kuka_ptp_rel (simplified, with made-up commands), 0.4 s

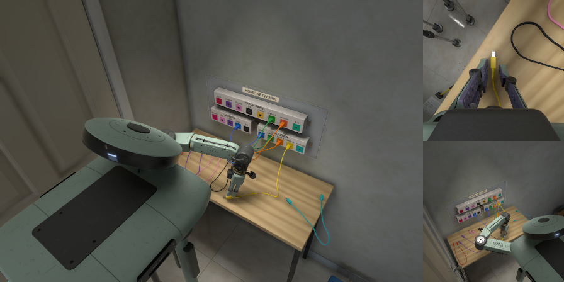R joints -55 97 89 129 -101 -101 160, 557 -10 56, -15 21 -97, 80 59 0, 23. Torso joints 588. Base. Camera -167 -499 1123, 59 48 -65, 59 -81 -6

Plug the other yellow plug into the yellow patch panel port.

PTP_REL {A1 0.69, A2 -1.55, A3 3.75, A4 -0.18, A5 3.22, A6 1.40, A7 0.13}
